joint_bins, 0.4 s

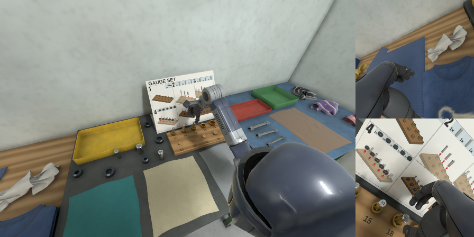R joints 63 48 -44 92 33 -88 5, 514 -437 109, -3 -2 -100, 97 -24 -3, 38, tips 15 20 124, 24 73 125, 6 73 125, -10 41 66, -21 39 59. L joints 92 64 -48 114 66 -101 12, 372 442 223, 0 0 -100, -98 -21 0, 96, tips 15 12 123, 21 -106 124, 4 -106 125, -13 -107 122, -28 -104 102. Torso joints 572. Base. Head -34 41. Camera 102 -47 601, 62 -42 -66, -56 -83 0

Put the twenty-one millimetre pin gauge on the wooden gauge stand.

122 125 127 139 132 122 129 100 128 128 128 128 128 128 128 128 128 128 128 128 128 128 128 128 128 128 128 128 128 128 255 128 128 128 128 128 128 128 128 128 128 128 128 128 128 128 128 128 128 128 128 128
